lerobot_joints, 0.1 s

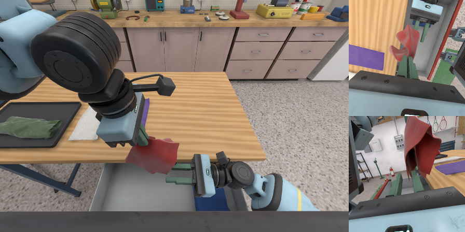R joints 33 39 -49 122 125 -33 -88, 304 12 945, 0 99 10, 100 0 1, 25. L joints 142 34 -100 129 111 -72 1, 340 75 1079, 4 -15 -99, -100 1 -5, 3. Torso joints 446. Base. Head 0 49. Camera 169 0 1356, 66 0 -75, 0 -100 0
{"right_j1.pos": 32.9, "right_j2.pos": 39.0, "right_j3.pos": -49.4, "right_j4.pos": 121.6, "right_j5.pos": 124.6, "right_j6.pos": -33.0, "right_j7.pos": -88.4, "right_grip.pos": 23, "left_j1.pos": 141.8, "left_j2.pos": 33.7, "left_j3.pos": -99.8, "left_j4.pos": 128.8, "left_j5.pos": 111.0, "left_j6.pos": -71.9, "left_j7.pos": 1.1, "left_grip.pos": 3, "t1.pos": 445.6, "forward.pos": 0.0, "left.pos": 0.0, "turn_left.pos": 0.0, "pan.pos": -0.1, "tilt.pos": 48.7}

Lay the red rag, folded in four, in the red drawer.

{"right_j1.pos": 34.1, "right_j2.pos": 37.7, "right_j3.pos": -51.1, "right_j4.pos": 121.4, "right_j5.pos": 122.6, "right_j6.pos": -31.7, "right_j7.pos": -86.8, "right_grip.pos": 23, "left_j1.pos": 141.8, "left_j2.pos": 33.7, "left_j3.pos": -99.8, "left_j4.pos": 128.8, "left_j5.pos": 111.0, "left_j6.pos": -71.9, "left_j7.pos": 1.1, "left_grip.pos": 5, "t1.pos": 445.7, "forward.pos": 0.0, "left.pos": -0.2, "turn_left.pos": 0.0, "pan.pos": 0.0, "tilt.pos": 48.6}
